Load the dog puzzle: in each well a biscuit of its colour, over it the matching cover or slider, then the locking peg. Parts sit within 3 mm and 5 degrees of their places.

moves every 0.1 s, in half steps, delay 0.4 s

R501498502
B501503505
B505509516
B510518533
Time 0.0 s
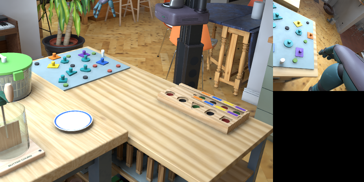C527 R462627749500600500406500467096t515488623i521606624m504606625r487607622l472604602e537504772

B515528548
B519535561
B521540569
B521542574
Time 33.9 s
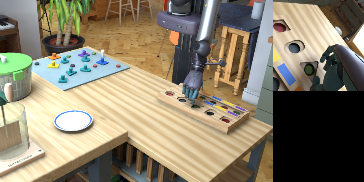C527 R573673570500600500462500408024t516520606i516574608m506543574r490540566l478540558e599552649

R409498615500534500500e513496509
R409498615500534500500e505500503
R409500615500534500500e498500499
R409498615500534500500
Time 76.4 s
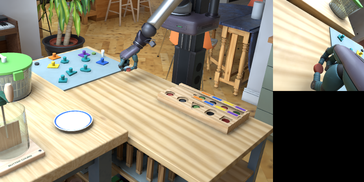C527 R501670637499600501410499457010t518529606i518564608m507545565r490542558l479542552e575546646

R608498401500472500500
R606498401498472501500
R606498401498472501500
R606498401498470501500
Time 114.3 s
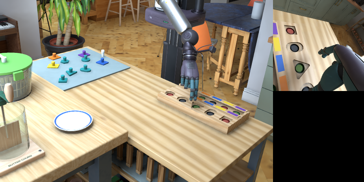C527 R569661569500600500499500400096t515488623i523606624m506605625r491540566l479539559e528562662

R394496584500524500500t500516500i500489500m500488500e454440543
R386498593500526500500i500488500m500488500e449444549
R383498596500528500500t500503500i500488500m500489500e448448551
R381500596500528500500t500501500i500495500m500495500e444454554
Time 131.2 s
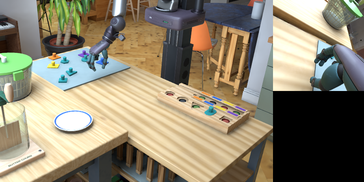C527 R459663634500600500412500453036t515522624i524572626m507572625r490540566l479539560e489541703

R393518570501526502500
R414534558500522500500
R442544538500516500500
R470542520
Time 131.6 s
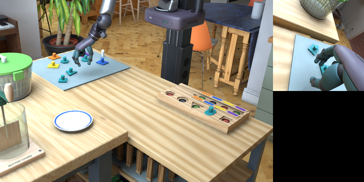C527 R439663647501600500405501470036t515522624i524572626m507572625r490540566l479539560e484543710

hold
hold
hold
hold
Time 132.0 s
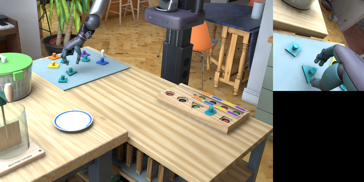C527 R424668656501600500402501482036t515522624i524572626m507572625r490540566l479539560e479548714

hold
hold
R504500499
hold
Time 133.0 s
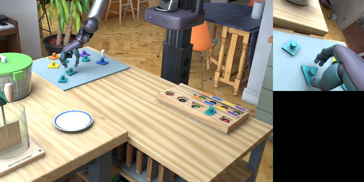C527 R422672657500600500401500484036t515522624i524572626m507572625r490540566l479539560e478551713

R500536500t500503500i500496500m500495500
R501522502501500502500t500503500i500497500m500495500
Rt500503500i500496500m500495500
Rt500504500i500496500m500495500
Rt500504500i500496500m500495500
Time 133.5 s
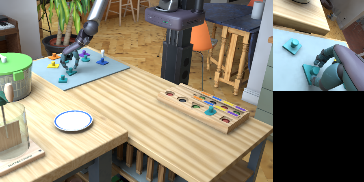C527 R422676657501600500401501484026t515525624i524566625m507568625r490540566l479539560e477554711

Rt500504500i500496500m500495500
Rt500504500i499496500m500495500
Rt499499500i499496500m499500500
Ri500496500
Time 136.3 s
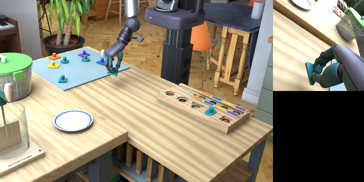C527 R484661620498600497423496436009t516533624i523557625m506557625r490542556l478541551e496540695

R624498431496470501500
R626498431496470501500e540528450
R626498431496470501500
R624498429496470501500
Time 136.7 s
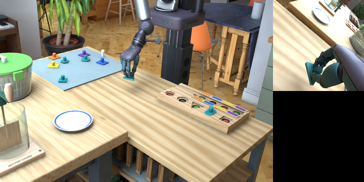C527 R505661609498600495435495424009t516533624i523557625m506557625r490542556l478541551e502542687

R624498429496470499500
R624498429496470499500t500508498i499497499m500494498
R624498431498470499500r499500499
R624496431498468501500
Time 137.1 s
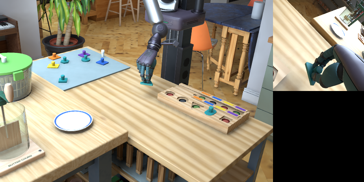C527 R525661597498600494449494414009t515533624i524557625m506557625r490543556l478541551e509546678

R624498431496468501500t500509497m500494497
R624500431496468499500i500496498
R619508435496472499500e559556459
R608520440498474499500t500510497m500493497
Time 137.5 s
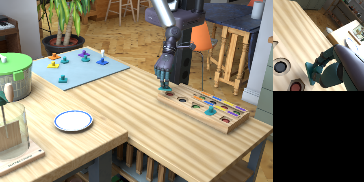C527 R545661585500600492465492407009t515533624i523557625m506557626r490543556l478541551e518551671

R583534455498480499500i499497499
R552544471498486499500
R525538487
R510524497
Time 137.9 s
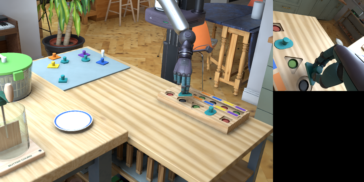C527 R566662573501600491482491402009t515533624i524556625m506557625r489543556l478541551e528558664

hold
hold
hold
hold
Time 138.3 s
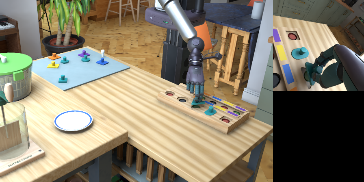C527 R577668566502599490491491401009t515533624i524557625m507557626r489543556l478541551e534567659

hold
R497498505
hold
R497496505
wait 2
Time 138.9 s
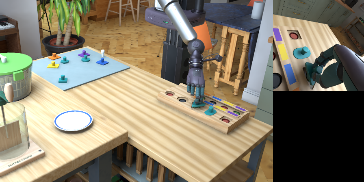C527 R577670566503599490491490401009t515533624i523557625m507557626r489543556l478541551e535568659

hold
R500498506498490507500
R500500508495482512500
R500502508495482512500
hold
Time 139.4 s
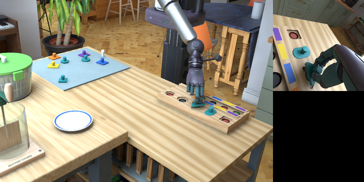C527 R577669567503599490491490401009t515533624i523557625m507557626r489543556l478541551e535568659

R501504504
R501506504
R499506504
R498506507
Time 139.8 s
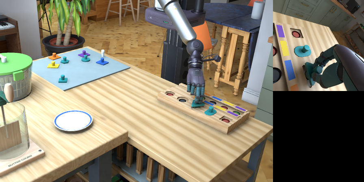C527 R576670567498599488499488401009t515533624i523557625m507557626r489543556l478541551e535567659

R497504511
R497504513
R498504509504500501500
R499504502509500502500
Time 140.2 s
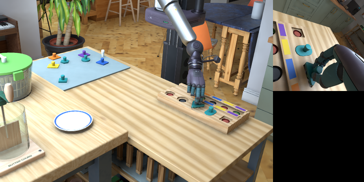C527 R577671567498599487500487401009t515533624i523557625m507557626r489543556l478541551e535568659

R499508498514502505500m499492496
R503508495518500506500
hold
hold
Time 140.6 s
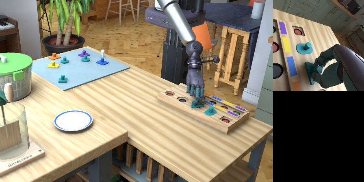C527 R576672568498599488500488401009t516533624i524557625m507557626r489543556l478541551e534568659

hold
hold
hold
Rt500507498i500498499m500494497
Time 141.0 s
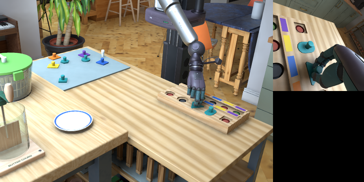C527 R576673568495600497500497400009t515533624i524557625m506557625r489543556l478541551e537570658

Rt500502499i500499500m500498499
Rt500499500i500501500m500501500
Rt500497500i500503500m500503500
Rt500495500i500506500m500505500
Rt500487500i501515500m500516499r500500503l500500503
Rt499487500i500512501m500513500r500499504l500499503
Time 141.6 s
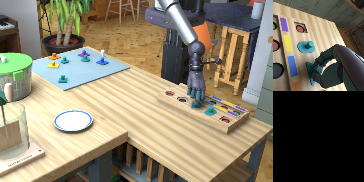C527 R576673567495600497500497400009t516532624i524557625m506557625r489543556l478541551e537571658

Rt499491500m500509500r501498507l501498506
Rt499500500r500499504l500499504
Rt500503500r500501503l500500503
R501494504r500500502l500500502
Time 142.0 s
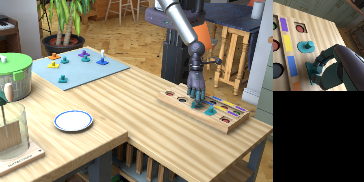C527 R576673567495600497500497400021t516527624i524563625m506564625r489543556l478541551e537571658

R499476504r500500502
R496454507500502500500
R472442528500508500500r500500501l501500501
R447446556502516499500r500499501
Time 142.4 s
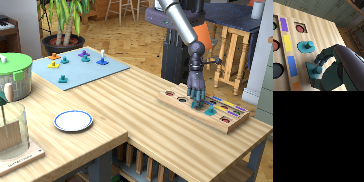C527 R576673567495600497500497400037t515520624i524572626m506572625r490541563l478540557e537571658

R418462582502524499500l501500501
R406478596502528499500r500499501e453422542
R399490602500532500500e451432542
R397496604499532498500e447444543
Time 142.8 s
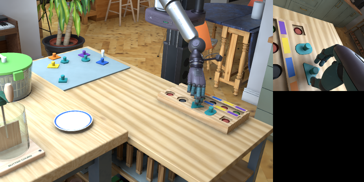C527 R576668568495600497499497400035t515522624i524572626m506572625r490541564l478540558e536566659

R396498605499532498500e448450545
R396498605502532499500e446456546
R396498605502532499500e448460547
R397498604502532499500
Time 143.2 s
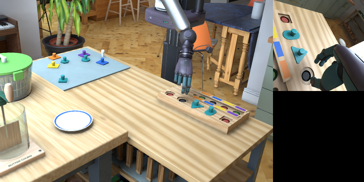C527 R562663582496600498485498401035t515522624i524572626m506572625r490540566l479539559e528553666

R398500606500532500500
R398498606500532500500
R396498605500532500500
R396498605501532498500
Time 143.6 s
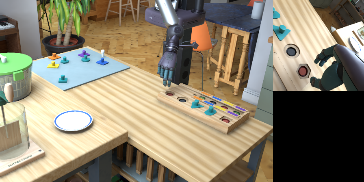C527 R545663598496600499467498406035t515522624i524572626m506572625r490540566l479539559e519545673

R396500605501532498500
R397500604502532499500
R397498604500530500500
R397498604500530500500
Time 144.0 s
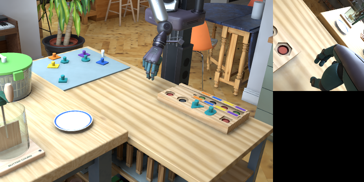C527 R528663615496600500451498413035t515522624i524572626m506572625r490540566l479539559e511539682

R396498605500532500500
R396500605500532500500
R397500604500532500500e466484567
R398500606499532498500e469484568
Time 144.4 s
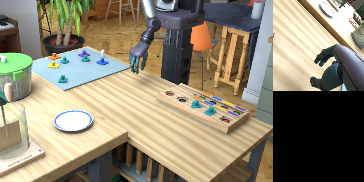C527 R511663632497600501436499423035t515522624i524572626m506572625r490540566l479539559e503536692

R398498606499532498500
R397498604500532500500
R397498604500532500500
R397498604500532500500
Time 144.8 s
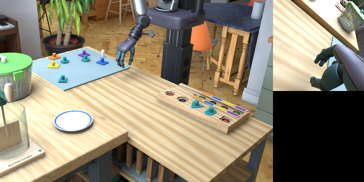C527 R494663648498600501423499436035t515522624i524572626m506572625r490540566l479539559e496533703

R397498604500532500500e483492567
R397500604500532500500e486494564
R397500604500530500500e489494559
R397500604500530500500e488498557
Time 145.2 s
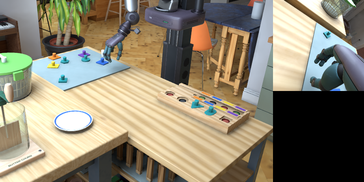C527 R477663665499600501413499450035t515522624i524572626m506572625r490540566l479539559e491531715

R397500604500532500500e489500553
R399502604500532500500e486506547
R406514596500530500500e480516541
R415526585498526501500e472528534
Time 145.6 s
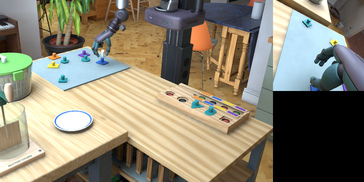C527 R460663682499600501406499467035t515522624i524572626m506572625r490540566l479539559e488530726

R440540562498518501500
R463544539500512500500
R486534518500506500500
R496520507
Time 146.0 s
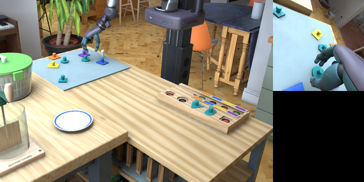C527 R444664698500600501401500484035t515522624i524572626m506572625r490540566l479539559e486530734

R501506502
hold
hold
hold
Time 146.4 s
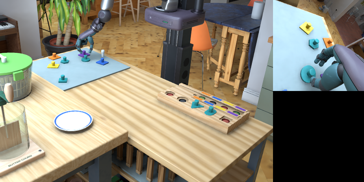C527 R435670706500600500400500492035t515522624i524572626m506572625r490540566l479539559e481537738

hold
R504498499
hold
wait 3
R502516499t500504500i500494499m500495500
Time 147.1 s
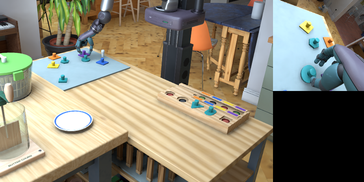C527 R435671706500600500400500493035t515522624i524572626m506572625r490540566l479539559e480538738

R504534501e476536517
R504542501i500494500m500495500e469546525
R502538501t500503500i500496500m500495500e472544528
R502524501t500503500i500496500m500495500e482532519
Rt500503500i500495500m500495500e492516510
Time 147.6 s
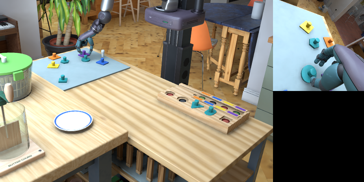C527 R435672706500600500400500493034t515522624i524571626m506572625r490540566l479539559e480538738

Rt500503500i500496500m500495500
Rt500504500i500496500m500495500
Ri500495500m500495500
Rt500504500i500495500m500495500
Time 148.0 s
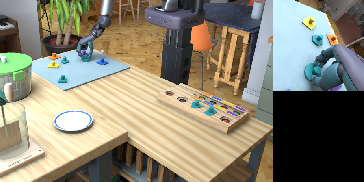C527 R436678706500600500400500493023t515527624i524564625m506565625r490540566l479539559e476545742

Rt500499500i500495500m500497500
Ri500494500m500500499
Rt500505499i499499499m500498499
Rt501511497i499498498m500496498r500500498l500500498
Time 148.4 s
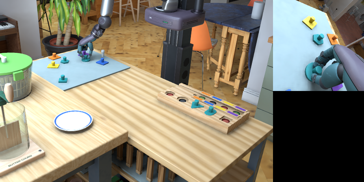C527 R436679706500600500400500493013t515530624i524559625m506559626r490540566l479539559e475545742

R502486499t501509498i499501499m500497499r500500497
R502466499i499498499m500496498l500500497
R510438491500496500500i499497499r500500497
R525414479500492500500m500495498r500500497l501501498
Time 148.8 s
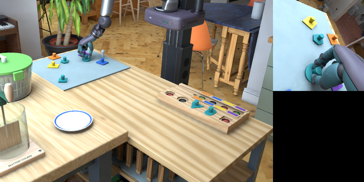C527 R436679706500600500400500493011t515529624i524554626m506557625r490540566l479539559e475545742

R548410456500486500500t500507498l501501498e559418472
R571426433499482502500r500500497l501501498e552432463
R589452414499476502500t500508498l500500498
R599476405499474502500m499495498r500501497l500500498
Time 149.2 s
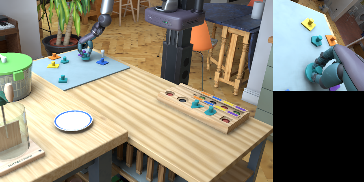C527 R436675706500600500400500492009t516532624i523556625m506557625r490540563l479540556e478542742

R602490402501472502500l500500498
R604498402501472502500r500501498l500501498e507502442
R606498399499472502500t499508498r500501498e508506436
R606500399499472502500
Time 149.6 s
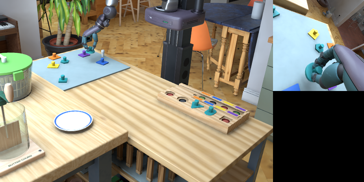C527 R445662697499600500401499483009t516532624i523555625m507557625r490540559l479541554e486530737

R606498399499470502500t499509498i500496499r499501499
R604500402498470501500m500494498r499502499
R604498402498472501500
R606500401498472501500e521514422
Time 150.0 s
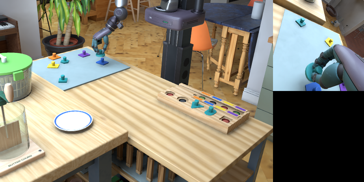C527 R462661680498600500405498468009t516532624i523555625m506557625r490541557l478541552e488530729

R606498399499472502500t500509497m500493496
R606500399499472502500t500510497i499498499
R604498400499472502500t500511497i499497499m499491496
R604498402498472501500
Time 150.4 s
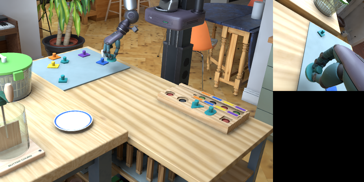C527 R478661664497600499412497453008t515532624i524554625m506557626r490543556l478541551e489532718

R604498402498470501500
R604498402496470501500
R604498402497472503500
R602498402497472503500
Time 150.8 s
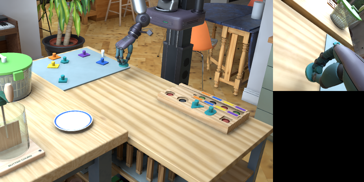C527 R495661647496600498420495440008t515533624i524554625m506557625r490543556l478541551e494534704

R604498402498472501500
R602498402498472501500
R602498402496472501500
R602498402496472501500
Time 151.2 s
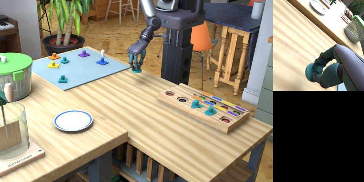C527 R512661630496600496431494428007t515533624i524554625m505557625r490543556l478541551e499538693

R604498402496470501500
R604498402498470501500
R602498402496472501500
R603500404496472501500
